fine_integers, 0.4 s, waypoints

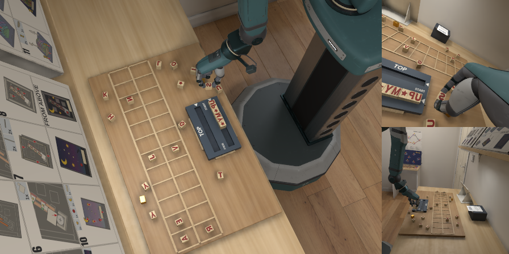R 444 -18 89, 6 16 -99, 95 -32 1, 9, tips 15 29 124, 15 61 125, 7 44 71. Base. Camera 753 526 1206, -17 -35 -92, -92 38 2
44375,-1821,8863,-24693,-17763,-2114,856,1494,2896,12420,1545,6106,12510,653,4398,7137,0,0,0

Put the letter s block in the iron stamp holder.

44658,8057,8064,-22263,-20206,-2166,496,1487,3103,12437,1524,5895,12459,645,4386,7163,8,1,1
